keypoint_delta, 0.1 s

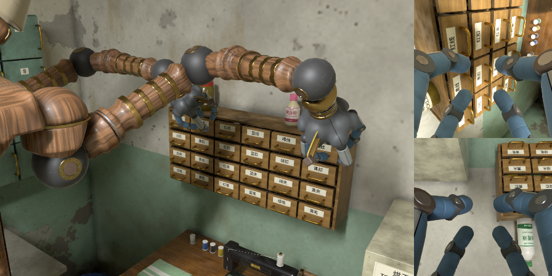R 323 315 893, 41 71 57, -28 -50 82, 44, tips 0 -32 179, 32 0 179, 0 32 179, -32 0 179. L -13 368 1349, 42 71 57, 28 50 -82, 50, tips 0 35 179, 35 0 179, 0 -35 179, -35 0 179. Camera 1125, 0 31 95, 100 -1 0

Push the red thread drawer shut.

done
